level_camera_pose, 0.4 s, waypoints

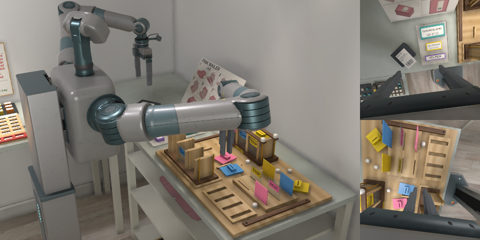R 170 872 1471, -1 100 0, -89 -1 -46, 20. L -188 771 2009, 0 100 0, 46 0 -89, 128. Base. Camera 1040, -1 45 89, 100 1 0
R542718618499600500411499454020 L453693752500600500546500411128 B500500500

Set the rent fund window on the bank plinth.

R577725595500600500411500454020
